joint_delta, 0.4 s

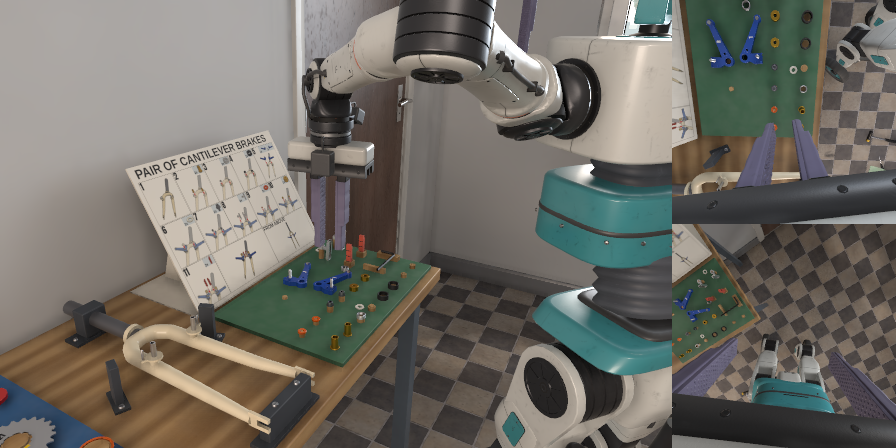R joints 150 -8 -115 61 -24 98 -120, 365 73 470, 0 0 -100, 0 -100 0, 128. L joints 61 131 -71 132 102 -75 -37, 179 494 176, 0 0 -100, -64 -77 0, 24. Torso joints 387. Base. Camera -550 754 513, 87 -32 -37, -34 -94 1

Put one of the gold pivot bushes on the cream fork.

R500499500498500501500500 L510515399537429567443500
